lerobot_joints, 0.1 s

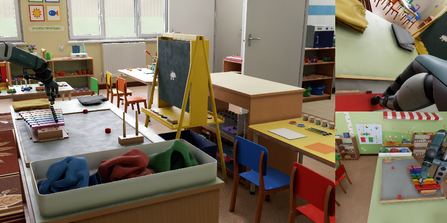R joints -88 50 61 32 0, 73 743 107, -1 0 -100, 2 100 0, 0, tips 15 40 125, 17 52 126, 7 43 72. Torso joints 471. Base. Camera 1122 -930 534, -24 94 -25, 97 25 0
{"j1.pos": -88.5, "j2.pos": 49.9, "j3.pos": 60.7, "j4.pos": 32.3, "j5.pos": -0.4, "grip.pos": 0, "thumb_x.pos": 15.0, "thumb_y.pos": 40.0, "thumb_z.pos": 124.7, "index_x.pos": 16.5, "index_y.pos": 51.7, "index_z.pos": 125.7, "middle_x.pos": 6.6, "middle_y.pos": 43.4, "middle_z.pos": 72.1, "t1.pos": 470.8, "forward.pos": 0.0, "left.pos": 0.0, "turn_left.pos": 0.0}

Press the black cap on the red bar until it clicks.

{"j1.pos": -88.7, "j2.pos": 49.9, "j3.pos": 60.8, "j4.pos": 32.2, "j5.pos": -0.2, "grip.pos": 0, "thumb_x.pos": 15.2, "thumb_y.pos": 42.6, "thumb_z.pos": 124.5, "index_x.pos": 16.7, "index_y.pos": 48.8, "index_z.pos": 124.5, "middle_x.pos": 6.6, "middle_y.pos": 43.4, "middle_z.pos": 70.9, "t1.pos": 470.8, "forward.pos": -0.1, "left.pos": 0.0, "turn_left.pos": 0.0}
